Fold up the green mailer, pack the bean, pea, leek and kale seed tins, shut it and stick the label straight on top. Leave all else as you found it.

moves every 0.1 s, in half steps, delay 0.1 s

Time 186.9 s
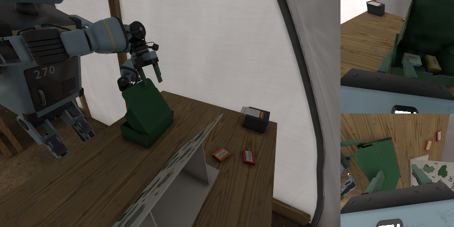C534 R479571417533593482581463455080e406524374 L475616443582537456452500412033e441556534

hold
hold
L498502501500500500468
hold
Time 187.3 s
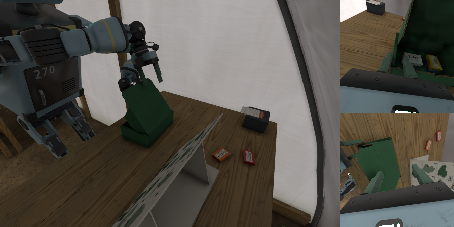C534 R479571417533593482581463455080e406524374 L475616443581537455452500412032e441557533

hold
hold
hold
hold
R475516508
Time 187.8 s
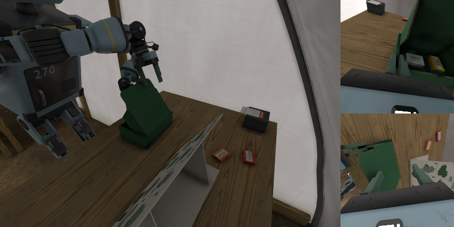C534 R479571417533593482581463455080e406524374 L475616443581537455452500412009e441557533

R448534517500498500500
R442546522e498516470
R447552524e499514485
R452558526499500498500e501522493
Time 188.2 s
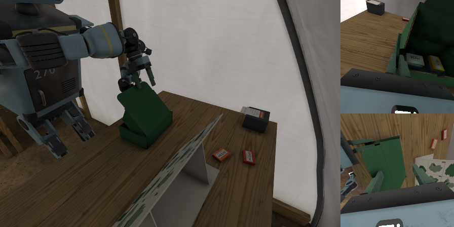C534 R470579421533593482581462455079e406526369 L475616443581537455452500412009e441557533

R460560522498500496500e502526499
R470560517496500497500
R483556511496500496500
R498554501495500494500
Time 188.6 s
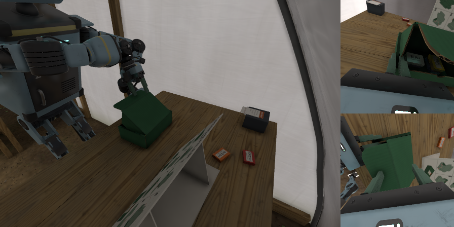C534 R462590425536591480579459456078e406531368 L474616444581537455452500412009e441557533

R511548495495498494500
R524542486496500493500
R535536481496500491500
R543524474496500491500
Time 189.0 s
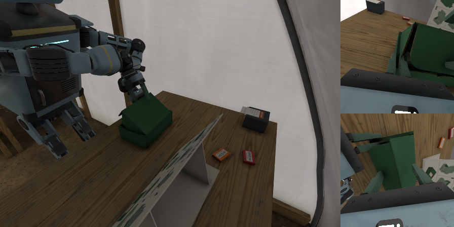C534 R465599424541588478577453457080e406536369 L475616443581539455452500412009e441557533

R547514473494500492500
R547500473493500490500
R541494475
R528498484505500506500
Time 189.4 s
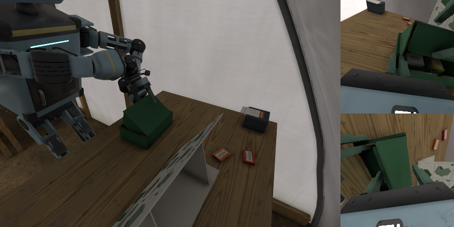C534 R474601419546585475575448459080e406538371 L475616443581538456452500412009e441557533

R511508495513500522500e501504502
R498514501517500530500e501508506
R491516504519500533500e501514511
R488514508519500533500
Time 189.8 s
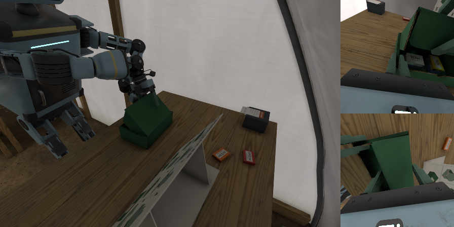C534 R474604418527595485583469454080e406540372 L475616443581538456452500412009e441557533

R488514508518500531500
R494508505512500519500
R496502502505500506500
hold
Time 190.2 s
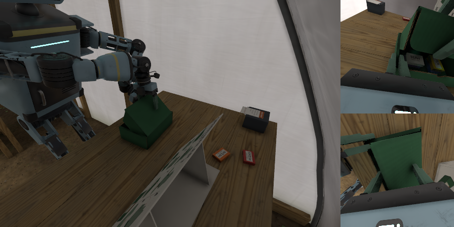C534 R472606420512599493587486452081e406543375 L475616443581538456452500412009e441557533

hold
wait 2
R501502497
R503502496
hold
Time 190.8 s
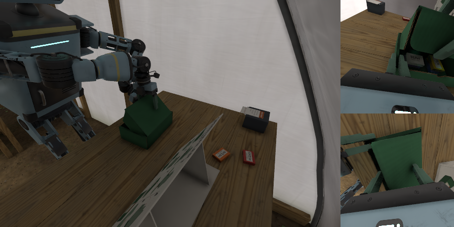C534 R472606420512599494587486452080e406543374 L475616443581538456452500412009e441557533

hold
hold
L500500500500500500500
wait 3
R498502501500500500490 L500500500500500500515
R496502502 L496498502
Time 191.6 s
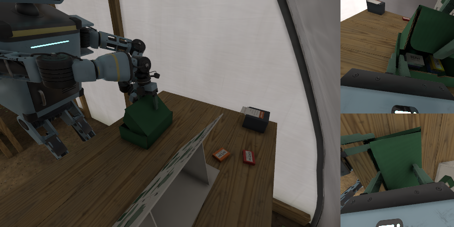C534 R472606419512599494587486452080e406543374 L475616443581538456452500412009e441557533

R494504505 L483488511
R494504505 L469474524
R492504506 L465466542504500503500
R492504506 L467464559506500508500e475462562
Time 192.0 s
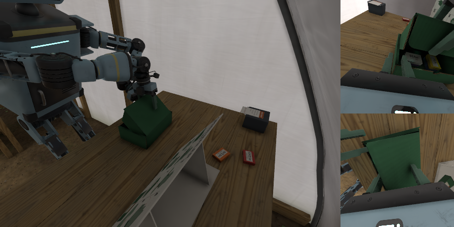C534 R472606420513599493587486452072e406543374 L471613447581538456452500412024e440556536

R492504506 L473464567506500513500e465452573
R492506506 L478468564506500513500e458456572
R490512507 L486482540
R487520506 L495494513
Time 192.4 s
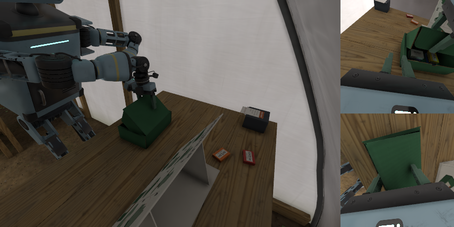C534 R470606420513599493587485452072e406543373 L465606460578547458452500412024e432548551

R487524506
R489522505 L502500499
R491522504
R493520504
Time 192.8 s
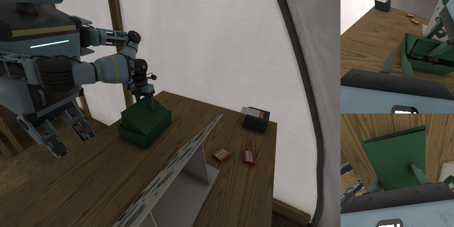C534 R468609422513599493587485452072e406545373 L464605461578547458452500412024e431547553

R495516503
hold
R498508501
hold
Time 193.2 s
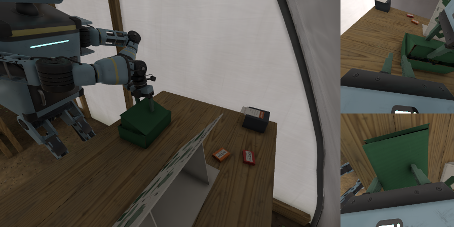C534 R467611422514599493587485452072e406546373 L464605461578547458452500412024e431547553

R496508502502500504522
R486510507504500507500
R476512514504500509500
R478514513506500513500
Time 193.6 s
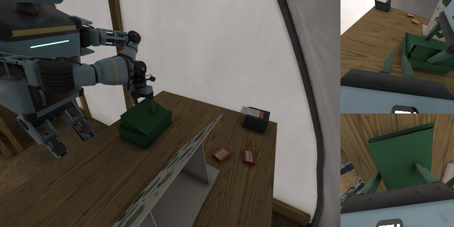C534 R466611423512599494587487452095e405546373 L464605461578547458452500412024e431547553

R483518511509500513500
R489520505509500513500
R493520504507500514500
R495520503505500511500
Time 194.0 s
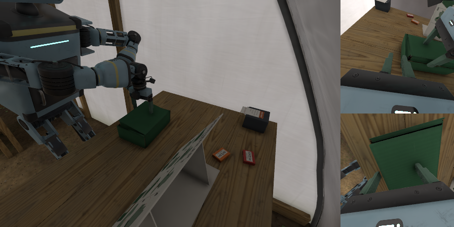C534 R463615425502600499588497452095e405549374 L464605461578547458452500412024e431547553

R496520502
R498514501
R498512501
hold
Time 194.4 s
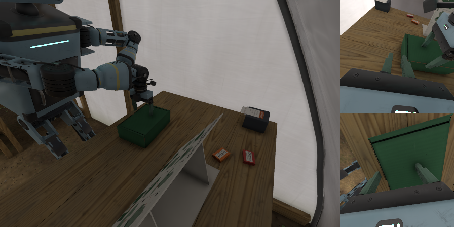C534 R463617425501600500588499452094e405551375 L464605461578547458452500412024e431547553

hold
R495466489 L514486502514502493500
R489430474e503458456 L527470505529504486500
R486422444 L529464504534506483500
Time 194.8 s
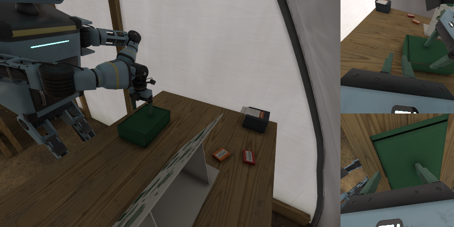C534 R462612423501600500588499452094e405550373 L466603461579547460451508413024e431546552

R477446422 L524470504534506483500
R475462408 L524472504534504483500e518476482
R472474402 L522474505532504484500e517476480
R473480400 L522474505531504482500e515480481
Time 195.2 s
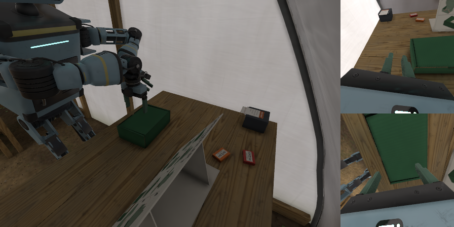C534 R457600404501600500588500452094e401542350 L472596462583546470451538422024e435540549

R472484402 L521476505531504482500e514484482
R472486402 L521478505533504481500e515484481
R472486402 L521476505533504481500
R475488414 L518478505534504483500e508498489
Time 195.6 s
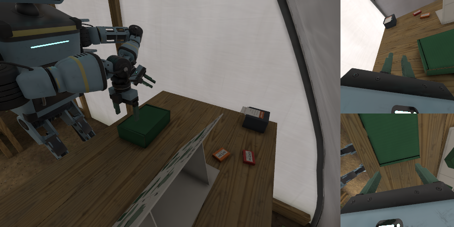C534 R451598385500600500588500452094e394540337 L476591463588542477454559434024e437537546

R482490433 L518476505534504483500e505502488
R490496462 L518478505532504484500e508494485
R496500488 L520476504531504482500
L520476504533504481500
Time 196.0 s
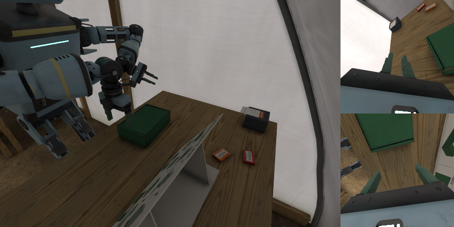C534 R448596373500600500588500452094e387539327 L480586464592536484460579452024e439536544

R500500500 L520474504533506481500
L521474503532506484500e501500497
L522472505532504484500
L524468504531504482500
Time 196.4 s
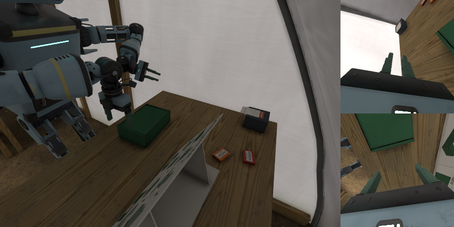C534 R448596373500600500588500452094e387539327 L484581465595528488470592476024e440534542

L526464503531504482500
L529462504530504483500
L529462504524504486500e494494510
L519476502514502493500e495502512
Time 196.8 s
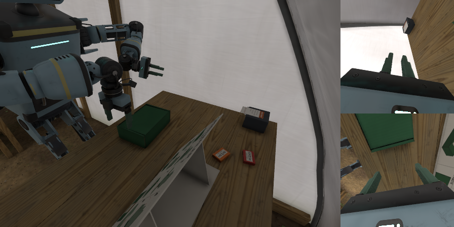C534 R448596373500600500588500452094e387539327 L490573466598519490481598498024e441531541

L507492501
hold
hold
hold
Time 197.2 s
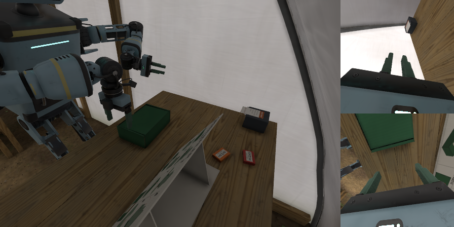C534 R448596373500600500588500452094e387539327 L492570466598518491482598502024e440532542

hold
hold
R498500501 L498502501
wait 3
B503500496
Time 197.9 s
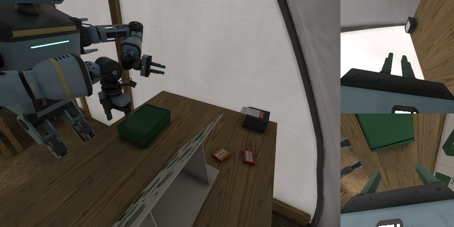C534 R448596373500600500588500452094e387539327 L491571466598518491482598502024e440532542

B512500485
R502502499 B526499469
B539498454
B549497442
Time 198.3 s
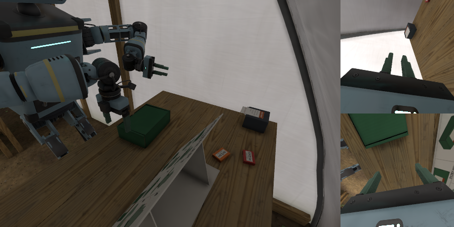C534 R449595364501600500585499447094e386539323 L498570454597517485483598503024e449532536

B556497434
B558496430
B558496430
B553496435
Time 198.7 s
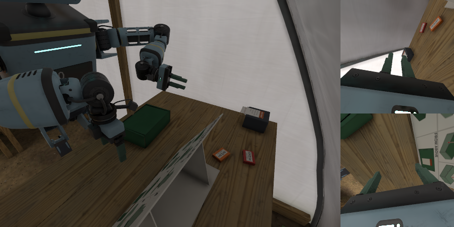C534 R453596332500600500572500431094e383539305 L520571410592518466484598507024e485532502

B547497443
B536498456
B524499471
B510499487
